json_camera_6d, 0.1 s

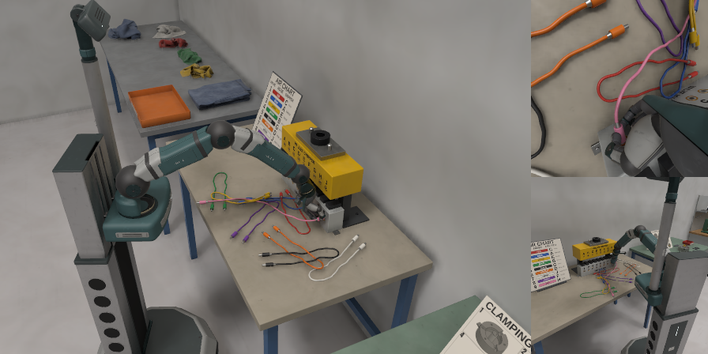R 230 174 1867, 71 70 6, -33 26 91, 1, tips 21 35 105, 19 58 107, 6 45 63. Base. Camera 2060, -1 -83 -56
{"arm": {"position": [0.230, 0.174, 1.867], "rotation": [-0.618, 0.668, -0.415, -0.330, 0.258, 0.908], "gripper": 0.001, "thumb": [0.021, 0.035, 0.105], "index": [0.019, 0.058, 0.107], "middle": [0.006, 0.045, 0.063]}, "base": [0.000, 0.000, 0.000]}

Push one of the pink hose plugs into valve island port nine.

{"arm": {"position": [0.230, 0.173, 1.866], "rotation": [-0.620, 0.669, -0.411, -0.327, 0.257, 0.910], "gripper": 0.000, "thumb": [0.020, 0.054, 0.093], "index": [0.022, 0.039, 0.095], "middle": [0.006, 0.045, 0.063]}, "base": [0.000, 0.000, 0.001]}
